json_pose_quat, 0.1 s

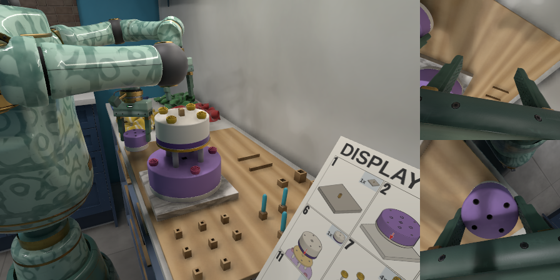R 284 127 84, -3 -9 -100, -91 42 0, 73. L 452 195 193, 5 -18 -98, 94 34 -1, 80. Base. Camera 256 -721 431, 29 87 -40, 95 -32 -1
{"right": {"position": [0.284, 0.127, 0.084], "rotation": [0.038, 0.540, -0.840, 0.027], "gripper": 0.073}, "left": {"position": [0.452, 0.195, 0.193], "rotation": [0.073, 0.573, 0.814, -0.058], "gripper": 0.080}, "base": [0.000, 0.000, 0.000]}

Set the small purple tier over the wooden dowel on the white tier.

{"right": {"position": [0.265, 0.095, 0.121], "rotation": [0.044, 0.544, -0.838, 0.027], "gripper": 0.063}, "left": {"position": [0.451, 0.195, 0.193]}}
